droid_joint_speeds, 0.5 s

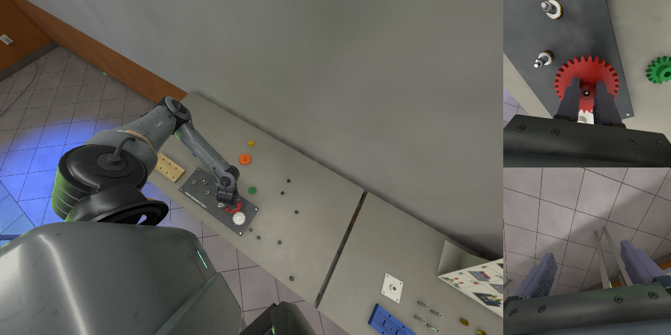R joints -37 90 -57 119 5 -28 88, 20 -440 95, 0 0 -100, 0 100 0, 94. L joints 39 51 -102 114 -47 -47 35, 195 216 62, 0 0 -100, 98 -20 0, 23. Torso joints 622. Base. Head 54 69. Camera 193 45 929, 21 29 -93, 81 -59 0

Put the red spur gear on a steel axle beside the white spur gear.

[0.00, 0.00, 0.00, 0.00, 0.00, 0.00, 0.00, 0.00, -0.02, -0.02, -0.01, -0.06, 0.07, 0.01, -0.06, 1.00, 0.000, 0.000, 0.000, 0.000, 0.00, 0.00]
